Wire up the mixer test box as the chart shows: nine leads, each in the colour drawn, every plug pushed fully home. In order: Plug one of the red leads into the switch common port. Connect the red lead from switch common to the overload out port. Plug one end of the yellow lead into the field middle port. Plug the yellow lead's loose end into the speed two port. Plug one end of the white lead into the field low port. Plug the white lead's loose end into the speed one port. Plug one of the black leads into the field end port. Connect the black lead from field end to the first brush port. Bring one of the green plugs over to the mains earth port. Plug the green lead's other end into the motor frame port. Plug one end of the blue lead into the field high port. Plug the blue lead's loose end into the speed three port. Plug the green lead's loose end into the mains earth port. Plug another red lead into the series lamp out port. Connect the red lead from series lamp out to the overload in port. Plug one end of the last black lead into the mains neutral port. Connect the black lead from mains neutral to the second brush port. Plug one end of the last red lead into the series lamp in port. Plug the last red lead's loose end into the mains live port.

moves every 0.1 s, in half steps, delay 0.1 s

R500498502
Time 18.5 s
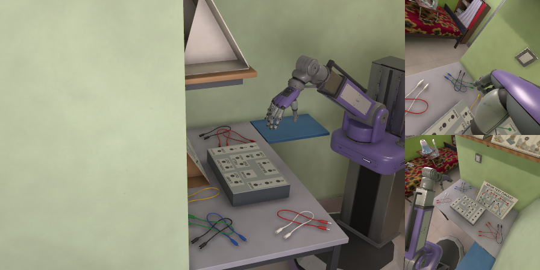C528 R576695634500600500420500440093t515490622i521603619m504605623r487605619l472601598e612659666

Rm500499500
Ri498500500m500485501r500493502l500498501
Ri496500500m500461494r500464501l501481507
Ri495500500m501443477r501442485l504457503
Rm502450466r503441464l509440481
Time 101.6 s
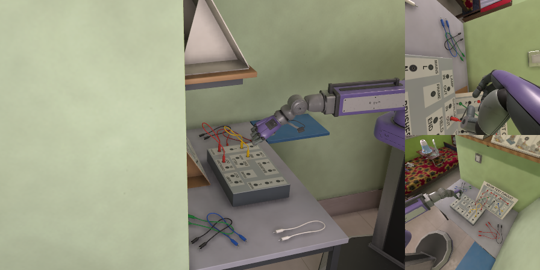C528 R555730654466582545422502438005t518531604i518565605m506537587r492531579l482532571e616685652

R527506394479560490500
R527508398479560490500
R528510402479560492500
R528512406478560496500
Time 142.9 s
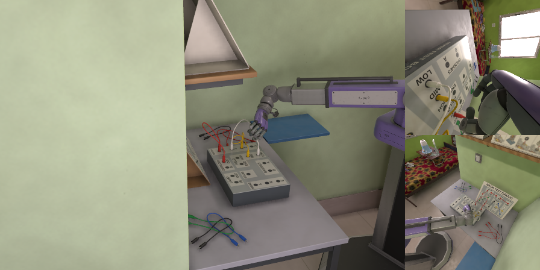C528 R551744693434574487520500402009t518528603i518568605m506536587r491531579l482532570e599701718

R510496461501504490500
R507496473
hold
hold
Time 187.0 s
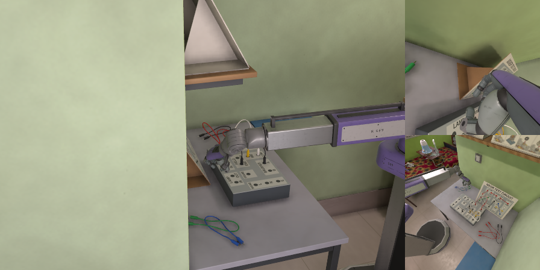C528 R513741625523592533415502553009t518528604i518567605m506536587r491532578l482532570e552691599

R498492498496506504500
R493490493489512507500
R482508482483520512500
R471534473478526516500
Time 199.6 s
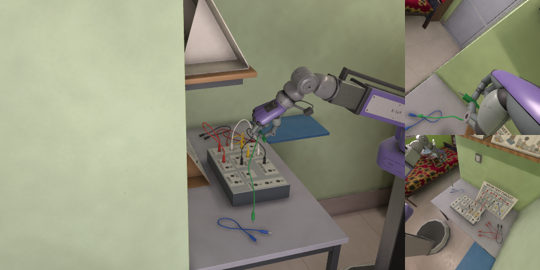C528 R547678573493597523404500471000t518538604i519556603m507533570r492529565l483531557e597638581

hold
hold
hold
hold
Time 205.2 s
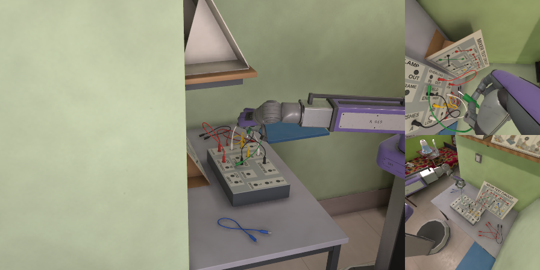C528 R550714651530569566409500542000t518538604i519557604m507533570r492529565l483531557e586678610

R589578496511518493500
R585582495509516493500
R581586495509514495500
R575590496507510495500
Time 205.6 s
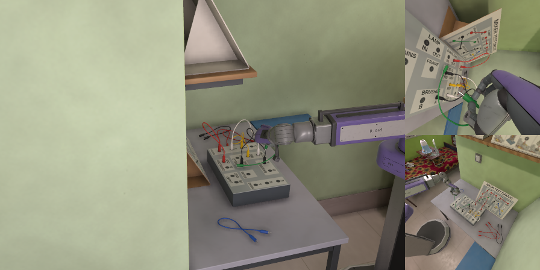C528 R570733650541562567415499552000t518538604i519557604m507533570r492529565l483531557e598694607

R569592497502508496500
R553594498
R532588497500502498500
R516574498
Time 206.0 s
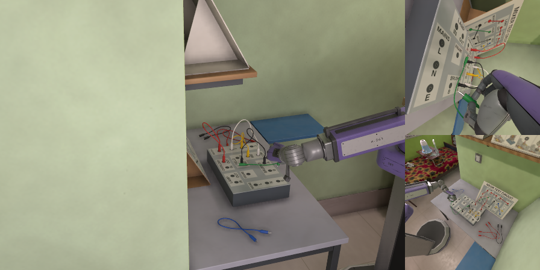C528 R579750650543560567416499554000t518538604i519557604m507533570r492529565l483531557e606710606

R506556499
R502532500
hold
R500500500
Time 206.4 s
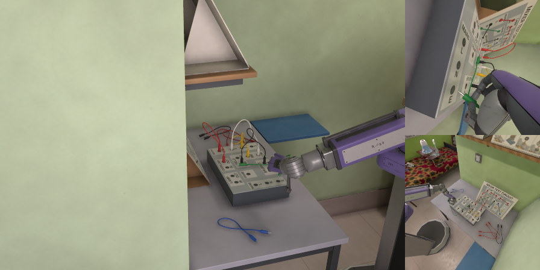C528 R580758650544560567416500555000t518538604i519557604m507533570r492529565l483531557e606716606

hold
hold
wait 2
R502506502
R504512502
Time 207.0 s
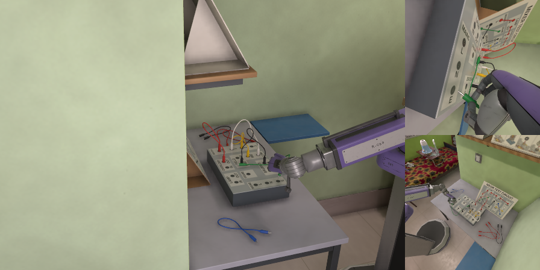C528 R580759650544560567416500555000t518538604i519557604m507533570r492529565l483531557e606717606

R502512500
R500508500
R500508500
R502508500
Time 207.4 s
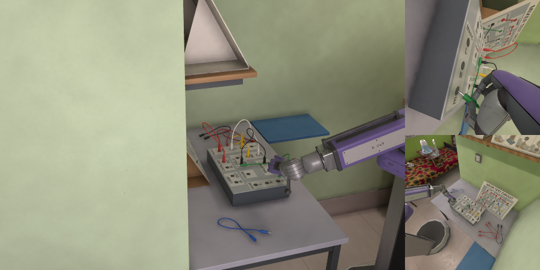C528 R580761650544560567416500555000t518538604i519557604m507533570r492529565l483531557e606718606

R498506496
R495502493
R493502491
R495502489
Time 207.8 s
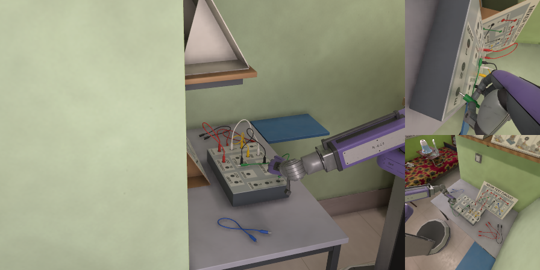C528 R580760649544560567416500555000t518539604i519557604m507533570r492529565l483531557e606718605

R493502489t502519482i503485491
R491504489
R491504489
R493506489
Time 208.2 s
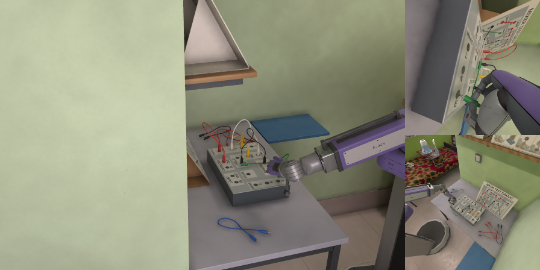C528 R579760647544560567416500555000t517539604i519558604m507533570r492529565l483531557e604718604

R493506489
R495506489
R497506494
hold
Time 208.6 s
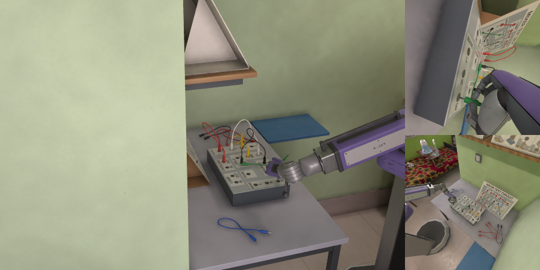C528 R578760646543560567416500555000t516539604i519558605m507533570r492529565l483531557e603719602

hold
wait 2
R500508498
R502510498
R502512500
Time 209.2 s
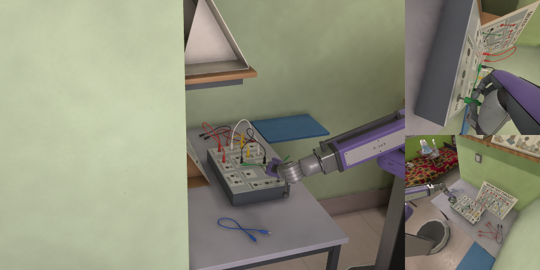C528 R577761645543560567416499555000t516539603i519559605m507533570r492529565l483531557e603719602

R502514502t505517484
R502516502
R502518502
R502520502
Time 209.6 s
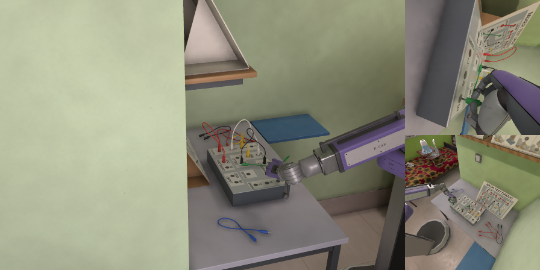C528 R577762645543560567416499554000t516539603i519559605m507533570r492529565l483531557e603720602

R504518504
R504516504t503516489i504480485
hold
hold
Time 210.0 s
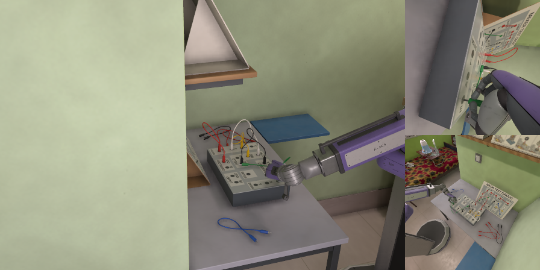C528 R577763645543560567416499554000t516539603i519559605m507533570r492529564l483531556e603721602

hold
hold
hold
R502510502
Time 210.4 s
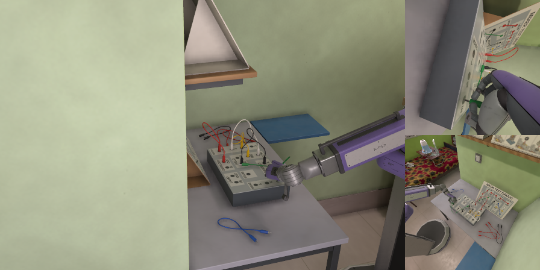C528 R577763645543560567416499555000t515538603i519558604m507533570r492529564l483531556e603721602

R502512502
R502512502
hold
hold
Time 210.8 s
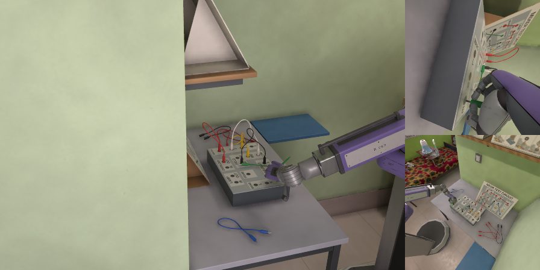C528 R577764645543560567416499555000t515538604i519558604m507533570r492529564l483531556e603722602

hold
R502504502t505516490i504484488m500500501r499500500l500500502
R502500502t503506496i501493495m500501507r500500503l500501504
Rt502495500i499505500m500502512r499502510l500501511
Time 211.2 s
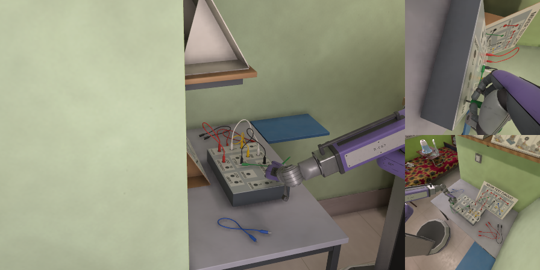C528 R577764645544560567416500555000t516538604i519558603m507533574r492529567l483531559e603722602

R500498498t502492500i499510501m500503513r500501508l500500508
R491486487t501490501i498511502r500501505l500500505
R483470474i499506501m499501505r500501503l500500502
R474458461t500497500m499501503r500501503l500501502
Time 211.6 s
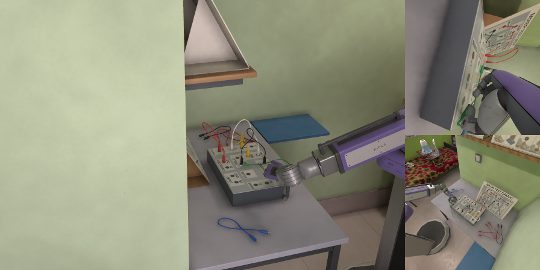C528 R575760642544560567416500555009t517528604i518568605m506536586r492531575l483531566e601719600

R471450457r499501503l500501502
R476448465496504504500i500499500l500501504
R480446478491508507500
R475438487480516514500
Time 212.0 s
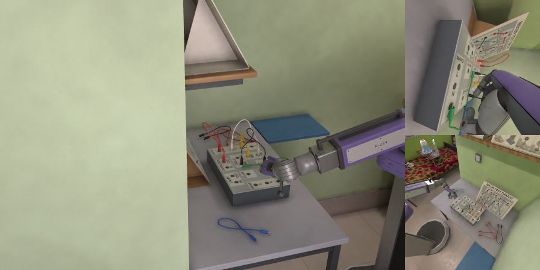C528 R570749635544565562418500558009t517528604i518567605m506536587r491531578l482532569e596710595

R469426493474524521500
R464418498469532527500
R462418502467534531500
R465428504470532533500
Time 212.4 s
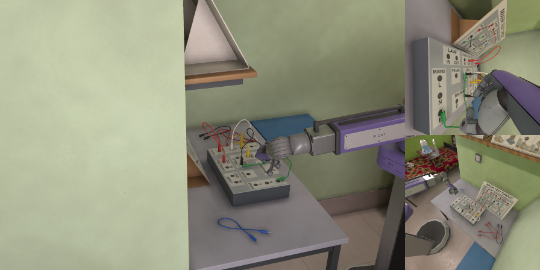C528 R562734633540584536433500574009t517528604i518567605m506536587r491532579l482532569e589691600

R471442505474530531500
R481464504481524526500
R487480505486518519500
hold
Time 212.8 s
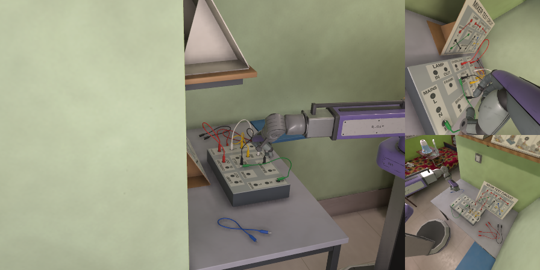C528 R558728633529594519446500584009t517528604i518567605m506536587r491532579l482532569e586680605

R498498502498502504500
hold
hold
hold
R499486508498508502500
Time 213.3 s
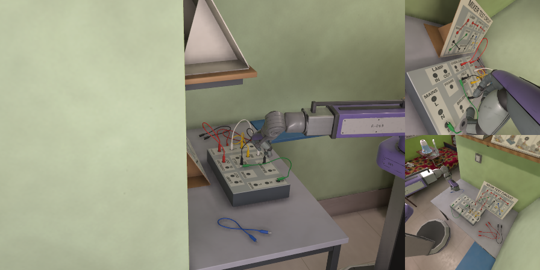C528 R558728634529594518446500584009t517528604i518567605m506536587r491532579l482532569e586680605

R498476518495518506500
R496478538493528511500
R492490557492536515500
R487504581492546517500
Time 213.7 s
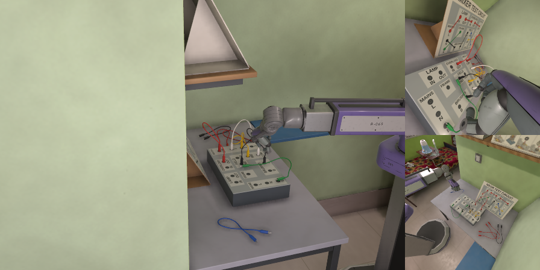C528 R556724640524597509462501592009t517528604i518567605m506536587r491532579l482532569e583676613

R486516595494550519500
R485534601494552521500
R485548599495550524500
R487568585500546522500
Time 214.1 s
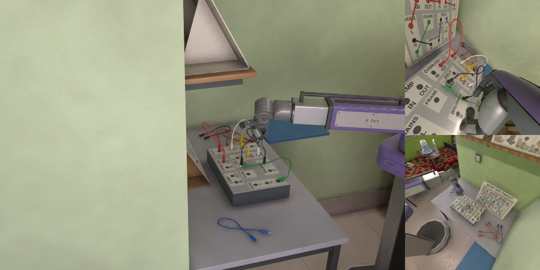C528 R553729657513599498492503600009t517528604i518567605m506536587r491532579l482532569e577680631

R491582567502542518500
R495590542503530512500
R497588524501518510500
R499574510501508506500
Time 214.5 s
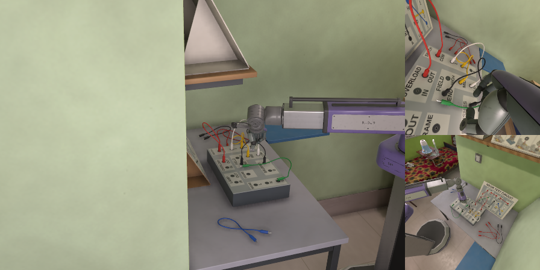C528 R551749670500600496519504598009t517528604i518567605m506536587r491532579l482532569e573695639

R502556504
R502530500
R502508500500500500500
hold
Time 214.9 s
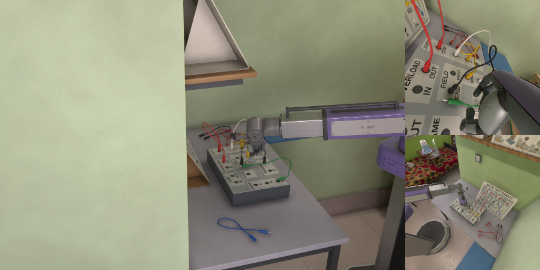C528 R550756671499600497520503598009t517528604i518567605m506536587r491532579l482532569e573701640

hold
R496510502500490504500
R489522505501482508500
R485532508501474510500
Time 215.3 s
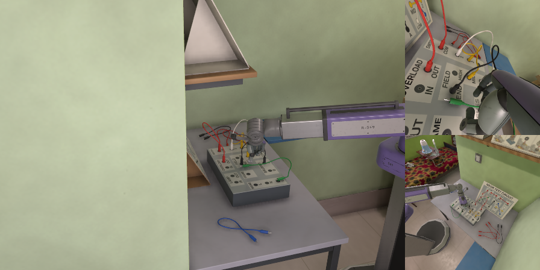C528 R549759671497600497514504599009t517528604i518567605m506536587r491532579l482532569e575703640

R481536510501470512500
R487540507501476512500
R494538503501484508500
R498528500502492504500
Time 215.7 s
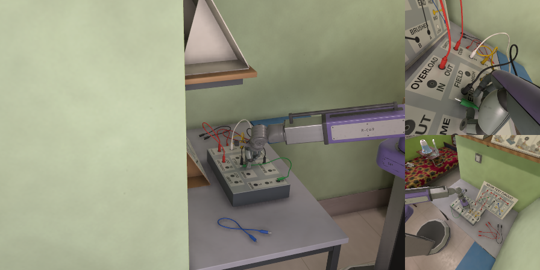C528 R546767673491599496496503600009t517528604i518567605m506536587r491532579l482532569e579710642

R500516500
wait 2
Rt500501500i500500501
Rt500505500i500497500
hold
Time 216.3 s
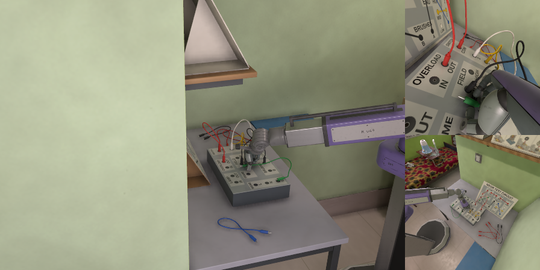C528 R546768673490599497496503600007t517529604i518566604m506536587r491532579l482532569e580712642

R500504498t500504500i500496500
Ri500496500
Rt500502500
Rt500502500i500497500
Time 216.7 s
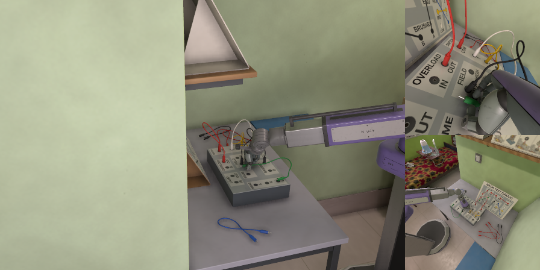C528 R546769673490599497496503600000t517533604i519561603m506536587r491532579l482532569e580712642

Rt500503500i500496500
Rt500503500
Rt500501500i500501501
Rt500501499i500499500m500500499r500499498
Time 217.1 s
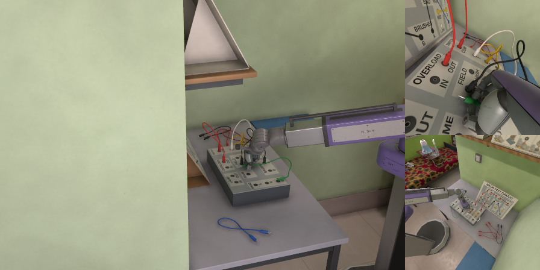C528 R546769673490599497496503600000t517535604i519559604m506536587r491532579l482532569e580712642

Rt501503498i501496498m501498496r501499496l500500497
Rt501505497i501495497l501499496
Ri501495498m500498496r500499496
Rt500506498i501494498m500498496r500499496l501500496
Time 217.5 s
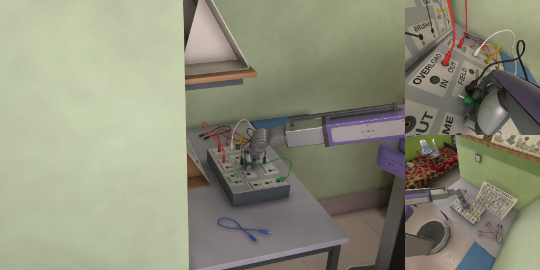C528 R546769673490599497496503600000t518536603i519558603m507534583r492530575l483531566e580712642

Rm500498496r500499496l501500496
Rm500499496r500499496l501500496
Rm500499496r500499496l501500496
Rm500499496r500499496l500500496
